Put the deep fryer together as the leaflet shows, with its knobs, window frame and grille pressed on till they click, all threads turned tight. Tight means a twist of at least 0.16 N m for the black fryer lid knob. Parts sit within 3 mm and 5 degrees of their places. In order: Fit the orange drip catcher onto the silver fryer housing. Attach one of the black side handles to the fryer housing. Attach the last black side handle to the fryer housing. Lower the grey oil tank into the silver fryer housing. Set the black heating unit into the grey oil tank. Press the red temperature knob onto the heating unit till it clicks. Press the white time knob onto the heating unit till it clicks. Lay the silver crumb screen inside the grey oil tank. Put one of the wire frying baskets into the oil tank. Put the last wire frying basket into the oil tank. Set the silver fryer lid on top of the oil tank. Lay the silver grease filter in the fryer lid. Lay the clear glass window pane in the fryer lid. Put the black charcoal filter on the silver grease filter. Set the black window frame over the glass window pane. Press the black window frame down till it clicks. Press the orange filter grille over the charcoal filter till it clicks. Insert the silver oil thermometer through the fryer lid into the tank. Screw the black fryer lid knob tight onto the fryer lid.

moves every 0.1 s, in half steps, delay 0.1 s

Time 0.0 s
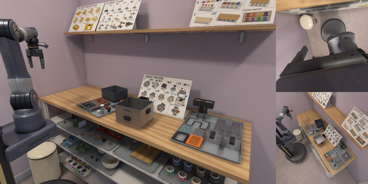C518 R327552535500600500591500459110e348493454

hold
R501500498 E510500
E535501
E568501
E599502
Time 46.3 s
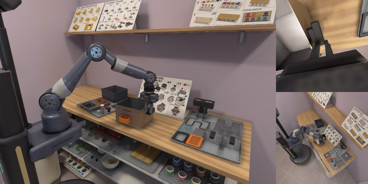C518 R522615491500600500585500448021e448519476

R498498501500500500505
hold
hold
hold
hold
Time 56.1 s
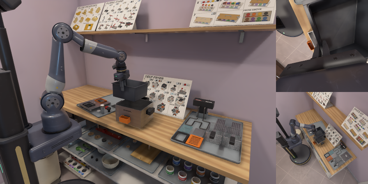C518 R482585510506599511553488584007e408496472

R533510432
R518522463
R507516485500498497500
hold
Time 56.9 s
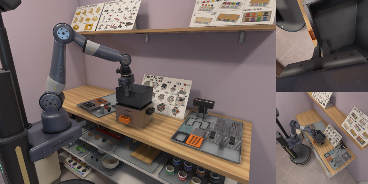C518 R488589497506599510551488585007e411496470

hold
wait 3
R500498503
hold
hold
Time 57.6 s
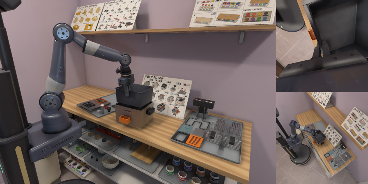C518 R488589497506599511551487585007e411496470

hold
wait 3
R497508500505500494500
R497520500506502491500
R497524500
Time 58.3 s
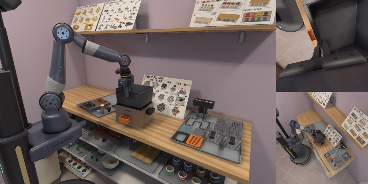C518 R488591497510599512551484584007e410496470

R498526501
R498534501
R499538498
R498536497498500501500
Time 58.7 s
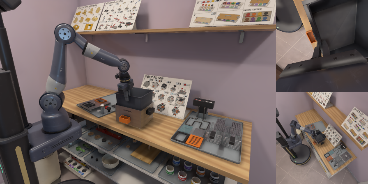C518 R488599498510599512552484584007e414497471

R498526497494500502500
R495520496489498505500
R494514492487498506500
R493512490487500509500
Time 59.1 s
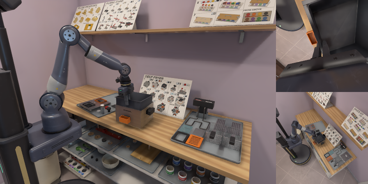C518 R487605497506600505552493585007e418499473

R494508492489500508500
R497504495492500503500
hold
R497496495498500501500
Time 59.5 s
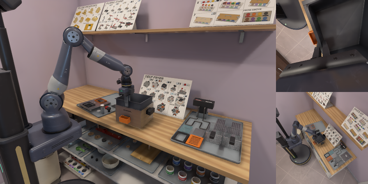C518 R487606496503600499552499585007e420500475

R497496495
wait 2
R497500495
R495502493
R495504493
R494504495
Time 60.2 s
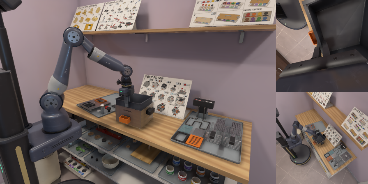C518 R487607496503600499552499585007e421500475

R494506495
R495508493
R495508493
R494508495
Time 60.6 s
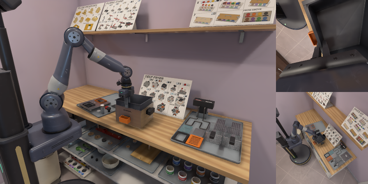C518 R487609496503600499552499585007e422501475

R495508496
R496508498
R498508497
R499506498
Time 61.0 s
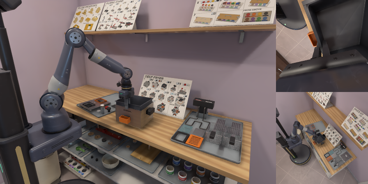C518 R487611496502600499552500585007e423502476

R497506500
R497506500
R497506500
R497508500
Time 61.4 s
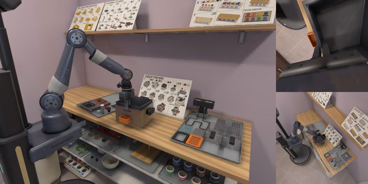C518 R487613496502600499552500585007e424502476

R497508500
R497508500
R497508500
R497510500
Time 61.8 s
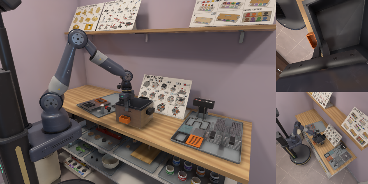C518 R487615496502600499552500585007e425503477

R497508500
R497508500
R497506500
hold
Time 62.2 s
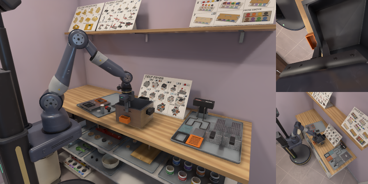C518 R487617496503600500552498585007e426503477

hold
R500496500502500499500
hold
hold
hold
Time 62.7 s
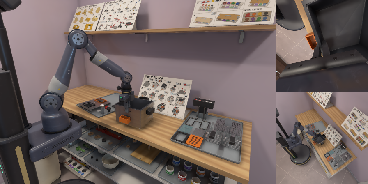C518 R487617496503600501552497585007e426503476

R500496500502500499500
hold
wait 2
R500498500502500499510
R500500500500500500506
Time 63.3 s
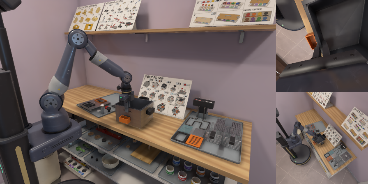C518 R487617496504600502552497585011e425503476

R499500498498500501500
hold
R497500500
hold
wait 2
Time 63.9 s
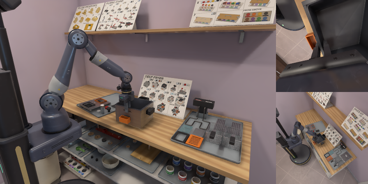C518 R487617496503600501552498585013e426503476

hold
R499476498493500505500
R497450500
R500426500
R502410503
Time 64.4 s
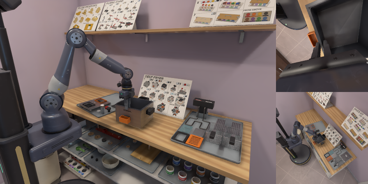C518 R487607496501600498552501585013e421501475

R516418523
R534442545
R548478564
R557506577
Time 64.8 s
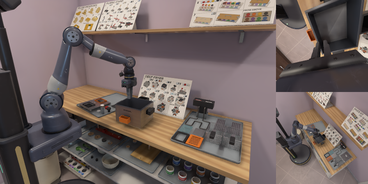C518 R494594505501600498552501585013e422502478

R559516580
R559516580
R557516580
R558516582
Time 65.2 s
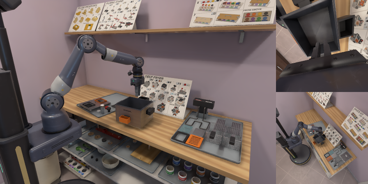C518 R507597523501600498552502585013e436512489

R559516580
R558516579
R557516577
R555514574
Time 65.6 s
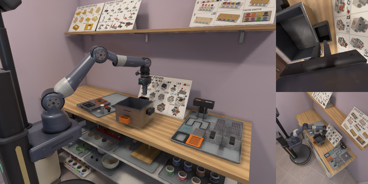C518 R520601541501600498552502586013e448530501

R544510559
R529506541
R515502521
hold
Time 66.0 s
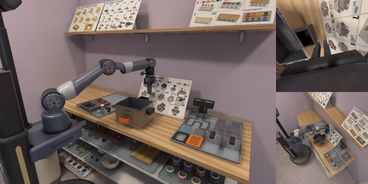C518 R528603551501600498552502586013e456547508

hold
hold
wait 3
R498498497
hold
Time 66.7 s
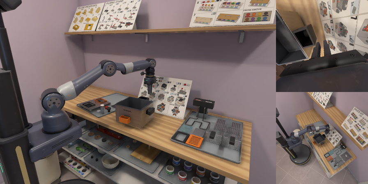C518 R528603551501600498552501586013e456546507

hold
hold
B500498500
B500491500
B501480501
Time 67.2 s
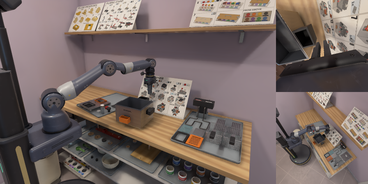C518 R528603551501600498552501586013e457546507

B501470501
B501461501
B502453501
B502447501
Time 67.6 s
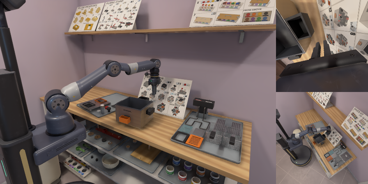C518 R540603543501600498551501586013e470546498

B502441501
B503436501
B503433501
B502433502
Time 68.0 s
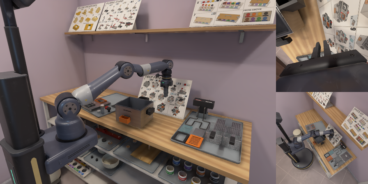C518 R562603529501600498551501586013e494546483

B502435502
B503437501
B503440501
B502446501
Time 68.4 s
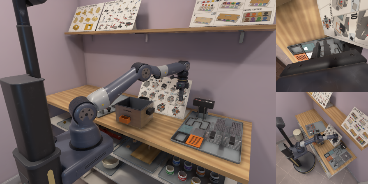C518 R586603514501600498551501586013e517546468

B501453501
B501462501
B501471501
B501480500
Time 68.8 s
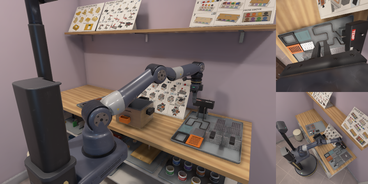C518 R602603504501600498551501586013e531546459

B501490500
hold
hold
hold
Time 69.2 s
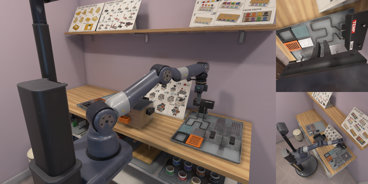C518 R605603503501600498550501586013e534546458

hold
hold
hold
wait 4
R502498503506514501540
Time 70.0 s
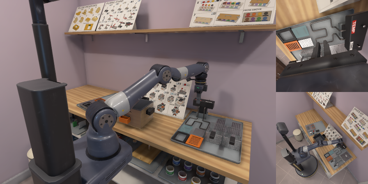C518 R605603502501600498550501586013e534546458

R506498508509530503540
R511500512514546503540
R513502515518558502535
R514498517519562504500
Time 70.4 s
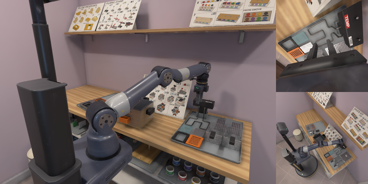C518 R607603505500600508576495565043e535548457

R516498520521564505500
R518500519521564505500
R517498518521564502500
R517496518521564502500
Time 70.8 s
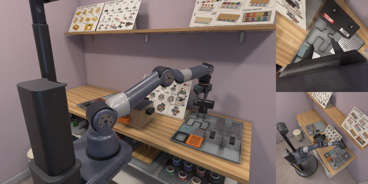C518 R612603510504597523597491520060e536546454

R519496516519564504500
R521500517519564504500
R520502518519564504500
R517508515519560504500
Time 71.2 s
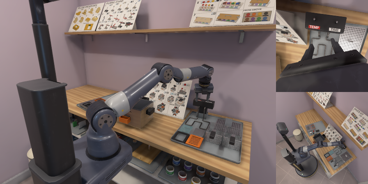C518 R616604514515594532595495470060e535543453

R516516513518554502500
R510528508511534502500
R502534503506514501500
R499522498
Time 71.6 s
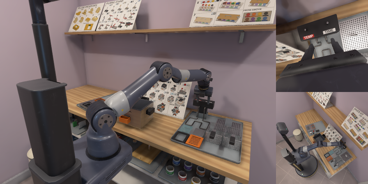C518 R619609516522591535584501445060e534542454

hold
R499498498
hold
hold
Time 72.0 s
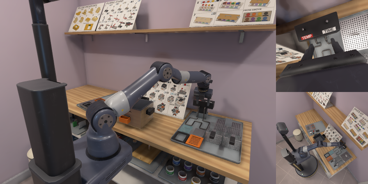C518 R619610516523591536584501445060e534542454

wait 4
R495518503500502500500
R493540507
R493550505
R497546499
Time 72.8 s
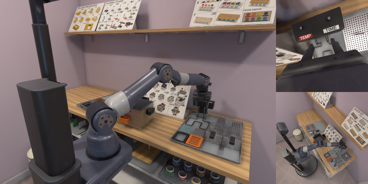C518 R618618517523591535583501445060e535544455

R498536497
R498526497
R499510498
R499502498
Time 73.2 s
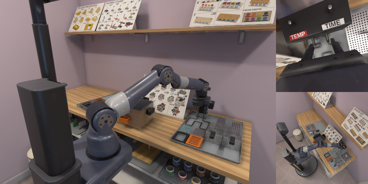C518 R618624517523591535583501445060e535546455

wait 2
R499498498500500500460
R499498498500500500460
R499498498500500500460
R499498498500500500460
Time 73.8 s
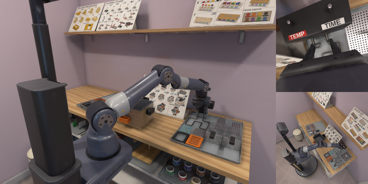C518 R618624517523591535583501445047e535546455

R499498498500500500490
R499498498500500500490
R499498498500500500490
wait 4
R499470498
R500440500
R501408502
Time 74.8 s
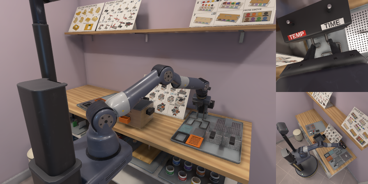C518 R618619517522591534583501445047e535545455

R496392498
R487388485
R476400468
R460416450
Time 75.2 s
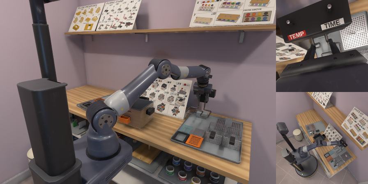C518 R615597513522591535583501445047e530533451

R448428439
R439434440502498499500
R429440449
R415452471
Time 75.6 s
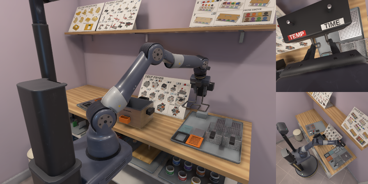C518 R602583501523591535584500445047e516515441

R402466495502498499500
R398480517
R397488530
R398494536
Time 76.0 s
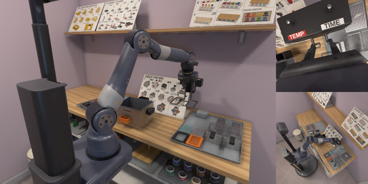C518 R581579503523591535584500446047e501504437

R398494536502498499500
R400494535
R398494536
R400494537
